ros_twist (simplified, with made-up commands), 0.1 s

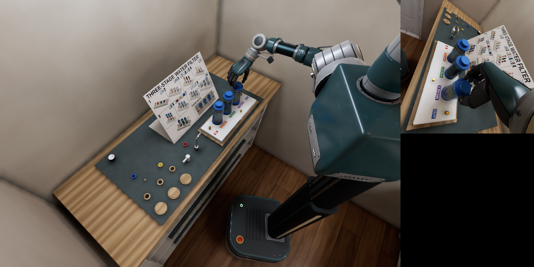R 280 -528 187, 1 0 -100, 77 64 1, 46, tips 15 16 124, 21 77 126, 4 77 125, -13 78 121, -27 80 109. Base. Camera 345 346 954, 9 -56 -82, -99 -16 0

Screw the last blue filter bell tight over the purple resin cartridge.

twist: {linear: {x: 0.005, y: 0.003, z: -0.006}, angular: {x: -0.01, y: 0.00, z: 2.01}}
gripper: {position: 0.046}
thumb: {thumb_x: 0.002, thumb_y: 0.018, thumb_z: 0.000}
index: {index_x: 0.000, index_y: -0.022, index_z: 0.000}
middle: {middle_x: 0.001, middle_y: -0.017, middle_z: -0.001}
ring: {ring_x: 0.000, ring_y: 0.000, ring_z: 0.000}
little: {little_x: 0.000, little_y: 0.000, little_z: 0.000}
cmd_vel: {linear: {x: 0.000, y: 0.000}, angular: {z: 0.00}}
